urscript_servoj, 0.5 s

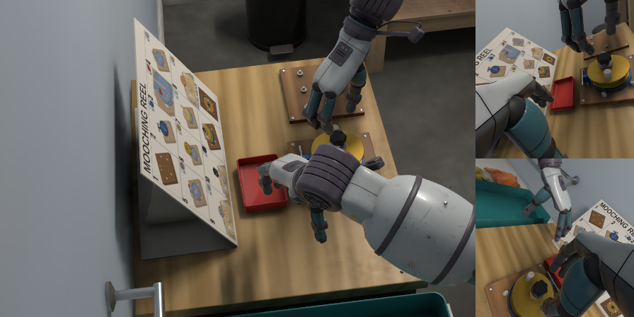R joints 144 3 -88 97 84 -62 42, 607 350 159, 0 0 -100, 54 84 0, 50, tips 21 23 153, 34 94 155, 9 94 155. L joints 3 89 49 100 110 -73 -29, 633 566 121, 0 0 -100, -78 63 0, 119, tips 21 14 152, 30 -129 154, 5 -130 154. Torso joints 272. Camera 399 1415 1311, 24 -60 -76, -95 -30 -6
servoj([2.5102, 0.0571, -1.5345, 1.6869, 1.4608, -1.0758, 0.7404]) # right
rq_move(147) # right
set_thumb([0.021, 0.023, 0.153]) # right
set_index([0.034, 0.094, 0.155]) # right
set_middle([0.009, 0.094, 0.155]) # right
servoj([0.0546, 1.5570, 0.8586, 1.7435, 1.9187, -1.2758, -0.5116]) # left
rq_move(0) # left
set_thumb([0.021, 0.014, 0.152]) # left
set_index([0.030, -0.129, 0.154]) # left
set_middle([0.005, -0.130, 0.154]) # left
set_torso([0.272])

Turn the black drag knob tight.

servoj([2.5252, 0.2241, -1.5241, 1.7580, 1.5017, -1.1086, 0.6929]) # right
rq_move(105) # right
set_thumb([0.021, 0.013, 0.153]) # right
set_index([0.034, 0.103, 0.155]) # right
set_middle([0.009, 0.103, 0.155]) # right
servoj([0.0544, 1.5560, 0.8584, 1.7424, 1.9189, -1.2760, -0.5133]) # left
set_thumb([0.022, 0.015, 0.152]) # left
set_index([0.030, -0.129, 0.153]) # left
